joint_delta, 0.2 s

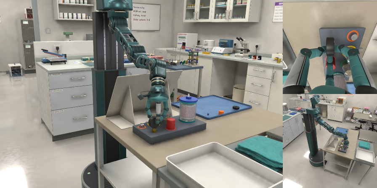R joints 3 59 32 -17 -54 -153, 713 -63 101, 0 0 -100, -91 42 0, 17, tips 0 -16 151, 16 9 151, -14 8 151. Torso joints 725. Base. Camera 1636 -602 508, -86 43 -26, 44 90 1

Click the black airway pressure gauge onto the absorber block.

R501527416487551520507t501531479i464474466m532482475 B500500500
